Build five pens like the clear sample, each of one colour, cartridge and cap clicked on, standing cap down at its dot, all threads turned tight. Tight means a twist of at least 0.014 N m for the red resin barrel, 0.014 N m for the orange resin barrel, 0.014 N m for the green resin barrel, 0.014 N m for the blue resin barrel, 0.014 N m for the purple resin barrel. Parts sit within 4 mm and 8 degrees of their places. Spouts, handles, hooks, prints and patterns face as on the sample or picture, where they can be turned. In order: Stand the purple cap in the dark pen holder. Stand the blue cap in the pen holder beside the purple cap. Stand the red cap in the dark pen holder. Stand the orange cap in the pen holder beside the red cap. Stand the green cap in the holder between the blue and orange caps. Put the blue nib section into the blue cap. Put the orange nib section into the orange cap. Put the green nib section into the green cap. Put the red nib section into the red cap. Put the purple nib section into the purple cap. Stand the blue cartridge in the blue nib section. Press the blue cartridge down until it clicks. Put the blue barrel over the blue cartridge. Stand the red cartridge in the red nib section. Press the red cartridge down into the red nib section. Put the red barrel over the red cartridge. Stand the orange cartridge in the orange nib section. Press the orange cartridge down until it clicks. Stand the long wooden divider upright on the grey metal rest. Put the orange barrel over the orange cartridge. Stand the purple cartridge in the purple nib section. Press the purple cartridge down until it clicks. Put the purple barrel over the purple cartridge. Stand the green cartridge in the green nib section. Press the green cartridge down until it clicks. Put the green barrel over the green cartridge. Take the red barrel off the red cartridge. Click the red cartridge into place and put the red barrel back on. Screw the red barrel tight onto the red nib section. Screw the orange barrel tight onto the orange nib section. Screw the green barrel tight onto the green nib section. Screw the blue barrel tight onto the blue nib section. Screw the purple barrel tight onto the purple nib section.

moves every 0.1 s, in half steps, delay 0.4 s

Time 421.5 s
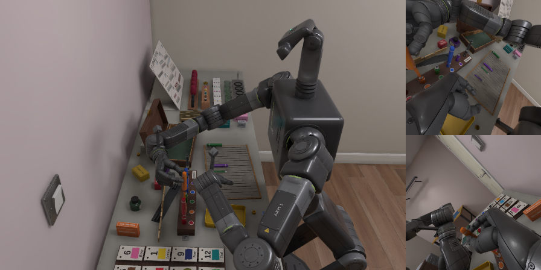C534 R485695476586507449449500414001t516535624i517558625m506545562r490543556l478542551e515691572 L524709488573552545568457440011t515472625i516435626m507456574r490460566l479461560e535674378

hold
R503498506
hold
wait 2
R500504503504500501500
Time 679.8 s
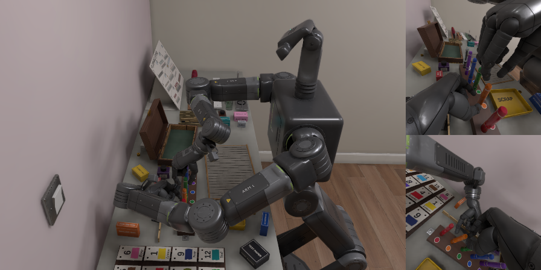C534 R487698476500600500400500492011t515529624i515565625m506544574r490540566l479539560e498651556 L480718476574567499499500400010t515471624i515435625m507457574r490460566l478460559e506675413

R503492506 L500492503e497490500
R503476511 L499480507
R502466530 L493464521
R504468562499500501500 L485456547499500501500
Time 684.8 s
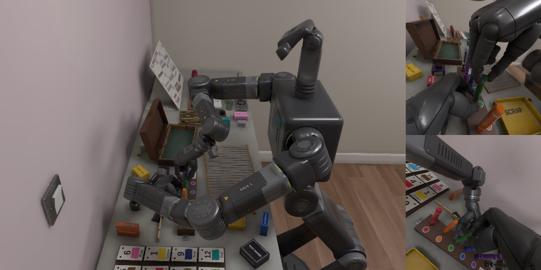C534 R487704489500600500400500492003t515534624i516560625m507544568r490540560l479540554e500656569 L486725489574567499499500400003t515466624i516441625m507456563r490459557l478459552e506678418

hold
Rt500498500i499501500m500500502r500500502l500500502
R503498503i499501500m500499504l501499503
R502498504t500498500i499502500m500500505l501498503
R502498504m500499503r500500502l501499503
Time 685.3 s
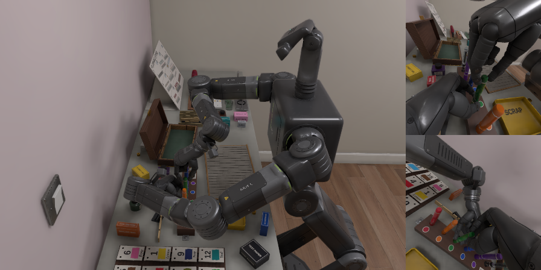C534 R487704489500600500400500492006t515532624i516562625m507544568r490540560l478540554e500656569 L486725489574567499499500400003t515467624i516441625m507455563r490458556l478458551e506678418

Rm500500502r500500502l500500502
Rm500500502r500500502
Rr500500502l500500501
hold
Rt500504500i500496500
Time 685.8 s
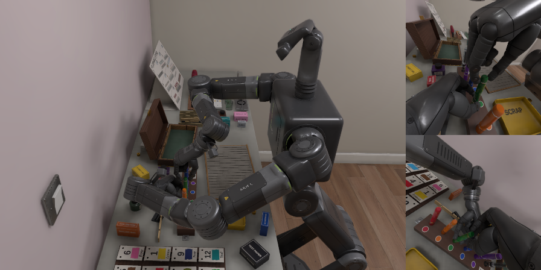C534 R487704489500600500400500492009t515530624i515564625m507543573r490540564l479539558e500656570 L486725489574567499499500400003t515467624i516441625m507455563r490458556l478458551e506678418

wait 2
Rt500503500i500496500
Rt501500500i500499500
Rt501504499i501495499m500500498r500501499l500500499
Rt501506498i501494498m500500497r500500497l500500497
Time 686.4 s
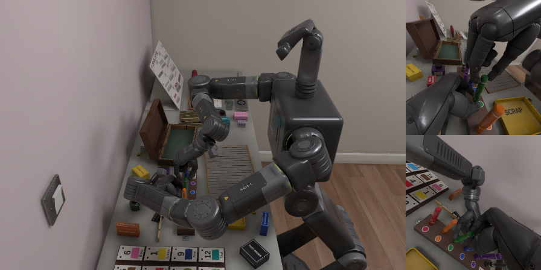C534 R487704489500600500400500492005t515533624i515561625m507543574r491540565l479539559e500656570 L486725489574567499499500400003t515467624i516441625m507455563r490458556l478458551e506678418

Rt500508498i501493498l501500497
Rm500500497r500500497
Rm500500497r500500497l501501498
Rm500500497l500500498 Lt502490497r500499500
Rm500500497r499500497l500500498
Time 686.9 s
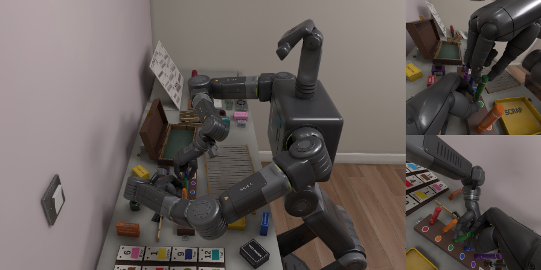C534 R487704489500600500400500492003t515534624i516560625m507543572r491540564l479539558e500656570 L486725489574567499499500400003t515467624i516441625m507455563r490458556l478458551e506678418

Rt501506498m500500497r499501498l500500498
hold
Rm500500497r500501499l500501499
hold
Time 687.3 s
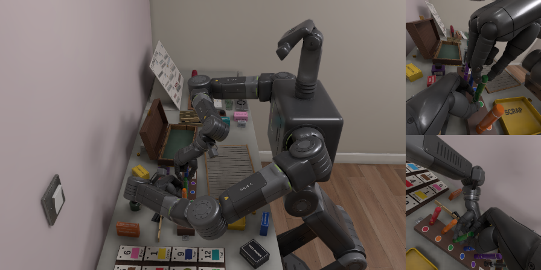C534 R487704489500600500400500492003t515534624i516560625m507544569r491540560l479539555e500656570 L486725489574567499499500400003t515467624i516441625m507455563r490457556l478458551e506678418

hold
Rm500501499r500501499l500501499
hold
hold
hold
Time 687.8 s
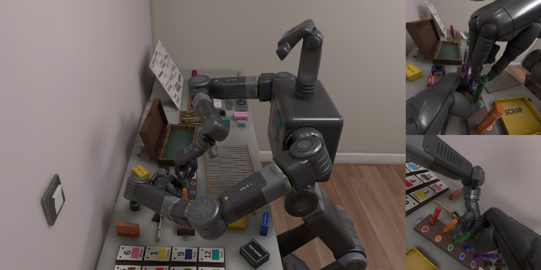C534 R487704489500600500400500492003t515534624i516560625m507545564r490541558l478541553e500656570 L486725489574567499499500400003t516467624i516441625m507455563r490457556l478458551e506678418

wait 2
Rt501503499i501497499m500500501r500500501l500500501
Rt500496500i500504500m500500502r500500502l500500502
Rt498495500i501505500m500500503r500499503
Rt494497500i505503500m500500503l501499502
Rt490501500i509499500m500500503r500499502
Rt489505500i511495500r500500502l500499502
Rt492507500i507494500m500500502
Rt499508500i502493500r500500502
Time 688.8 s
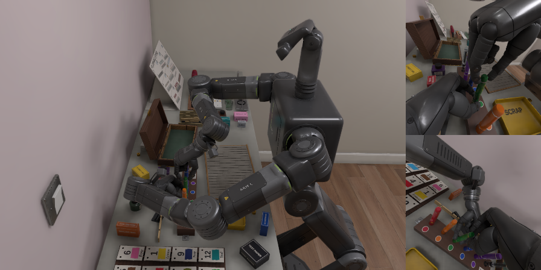C534 R487704489500600500400500492009t513530624i517564625m507545567r490541560l478541554e500656570 L486725489574567499499500400003t516467624i516441625m507455563r490457556l478458551e506678418

Rt505509499i497492498
Rt508509499i495491498m500500501l501500501
Rt507505499i496494498
Rt507504499i497495498
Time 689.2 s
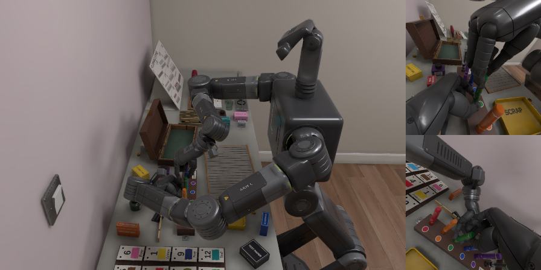C534 R487704489500600500400500492000t502536624i528558625m507545570r490541562l478540556e500656570 L486725489574567499499500400003t516467624i516441625m507455563r490457556l478458551e506678418

Rt507504499i497495498
Rt508504499i496496498r500500501
Rt508505498i495495497
Rt509506498m500500501
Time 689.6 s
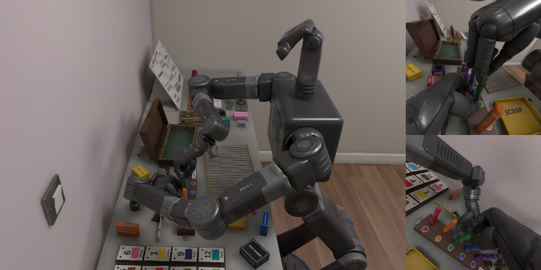C534 R487704489500600500400500492000t506538624i524555625m507545571r490540563l479540557e500656570 L486725489574567499499500400003t516467624i516441625m507455563r490457556l478458551e506678418

Rt509507497i496494497
Rt508508497
Ri498493498
Rt502499500i499501500
